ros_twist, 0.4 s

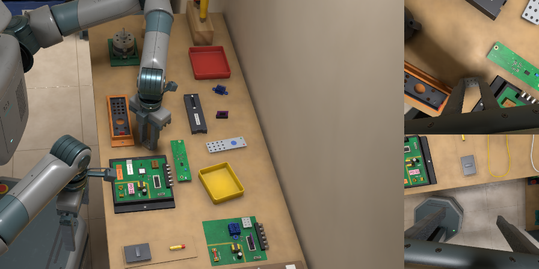R 394 -343 950, 0 0 -100, 0 -100 0, 128. L 503 84 798, 0 0 -100, 84 -54 0, 32. Camera 670 -1150 2207, 0 68 -73, 99 11 10

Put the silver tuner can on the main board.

right_twist: {linear: {x: 0.000, y: 0.000, z: 0.000}, angular: {x: 0.00, y: 0.00, z: 0.00}}
right_gripper: {position: 0.128}
left_twist: {linear: {x: 0.003, y: -0.005, z: 0.072}, angular: {x: 0.01, y: 0.01, z: -0.22}}
left_gripper: {position: 0.022}
